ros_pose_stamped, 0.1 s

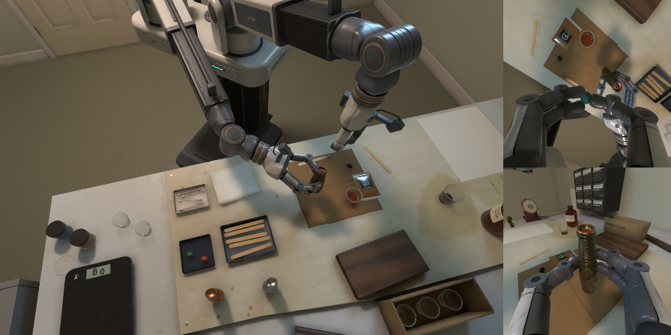R 382 615 105, -16 96 -22, 99 17 1, 19, tips 0 -18 145, 12 17 146, -12 20 146. L 321 634 209, 2 -1 -100, 98 -18 2, 4, tips 0 11 129, 12 -10 130, -12 -10 130. Camera 733 647 728, -41 -28 -87, -52 85 -3
right_pose: {position: {x: 0.3821, y: 0.6147, z: 0.1053}, orientation: {x: -0.503, y: -0.599, z: -0.405, w: 0.473}}
right_gripper: {position: 0.0193}
right_thumb: {thumb_x: 0.0000, thumb_y: -0.0179, thumb_z: 0.1449}
right_index: {index_x: 0.0115, index_y: 0.0173, index_z: 0.1461}
right_middle: {middle_x: -0.0115, middle_y: 0.0196, middle_z: 0.1464}
left_pose: {position: {x: 0.3207, y: 0.6339, z: 0.2088}, orientation: {x: 0.767, y: 0.642, z: 0.004, w: 0.009}}
left_gripper: {position: 0.0038}
left_thumb: {thumb_x: 0.0000, thumb_y: 0.0110, thumb_z: 0.1288}
left_index: {index_x: 0.0115, index_y: -0.0099, index_z: 0.1305}
left_middle: {middle_x: -0.0115, middle_y: -0.0098, middle_z: 0.1304}

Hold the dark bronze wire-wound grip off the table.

right_pose: {position: {x: 0.3821, y: 0.6149, z: 0.1137}, orientation: {x: -0.501, y: -0.600, z: -0.404, w: 0.475}}
right_gripper: {position: 0.0043}
right_thumb: {thumb_x: 0.0000, thumb_y: 0.0031, thumb_z: 0.1359}
right_index: {index_x: 0.0115, index_y: 0.0020, index_z: 0.1397}
right_middle: {middle_x: -0.0115, middle_y: 0.0010, middle_z: 0.1397}
left_pose: {position: {x: 0.3534, y: 0.6226, z: 0.2102}, orientation: {x: 0.726, y: 0.687, z: 0.004, w: 0.009}}
left_gripper: {position: 0.0000}
left_thumb: {thumb_x: 0.0000, thumb_y: 0.0071, thumb_z: 0.1267}
left_index: {index_x: 0.0115, index_y: -0.0063, index_z: 0.1284}
left_middle: {middle_x: -0.0115, middle_y: -0.0062, middle_z: 0.1284}
